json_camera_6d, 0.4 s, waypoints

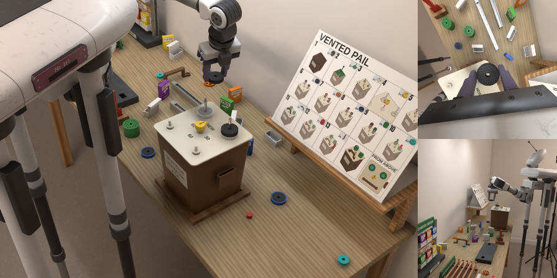R 18 -189 1400, -11 59 80, 89 -29 34, 48. Base. Camera 1117, 1 -76 -65
{"arm": {"position": [0.018, -0.189, 1.400], "rotation": [-0.433, -0.753, 0.495, 0.895, -0.291, 0.340], "gripper": 0.048}, "base": [0.000, 0.000, 0.000]}

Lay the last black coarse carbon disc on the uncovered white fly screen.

{"arm": {"position": [-0.007, -0.151, 1.367], "rotation": [-0.569, -0.698, 0.436, 0.809, -0.377, 0.451], "gripper": 0.045}, "base": [0.000, 0.000, 0.000]}
